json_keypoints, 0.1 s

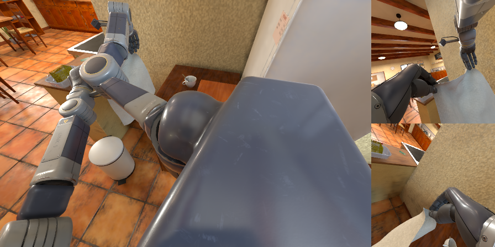R 540 -737 309, 9 -14 -99, 52 -84 17, 0, tips 13 43 124, 17 56 125, 3 53 125, -12 48 122, -27 50 109. L 538 -473 308, 29 -78 -56, -56 34 -76, 0, tips 11 -42 125, 22 -52 126, 4 -53 128, -12 -47 122, -28 -48 110. Camera 55 -79 619, 17 -62 -76, -96 -27 0
{"right": {"points": [529.0, -719.3, 427.1, 534.5, -728.2, 307.1, 544.9, -745.0, 310.5], "thumb": [12.7, 42.5, 124.0], "index": [16.5, 56.0, 125.5], "middle": [3.1, 53.5, 125.5], "ring": [-12.4, 48.1, 122.0], "little": [-27.2, 50.2, 108.7]}, "left": {"points": [502.7, -379.4, 375.5, 532.2, -469.2, 300.8, 543.4, -475.9, 315.9], "thumb": [11.1, -42.3, 125.2], "index": [21.9, -52.2, 125.9], "middle": [4.0, -53.2, 127.8], "ring": [-12.4, -47.3, 122.0], "little": [-27.7, -48.4, 109.6]}}

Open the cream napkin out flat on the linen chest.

{"right": {"points": [528.7, -718.7, 426.9, 534.4, -728.4, 307.0, 544.9, -745.1, 310.5], "thumb": [18.9, 72.4, 109.1], "index": [20.2, 37.8, 118.4], "middle": [4.9, 44.6, 121.4], "ring": [-12.3, 47.8, 121.7], "little": [-27.1, 50.3, 108.7]}, "left": {"points": [502.5, -379.2, 375.5, 532.0, -469.0, 301.0, 543.2, -475.7, 316.1], "thumb": [20.0, -82.9, 104.2], "index": [18.7, -32.6, 116.0], "middle": [4.7, -37.1, 119.4], "little": [-27.6, -49.2, 109.6]}}
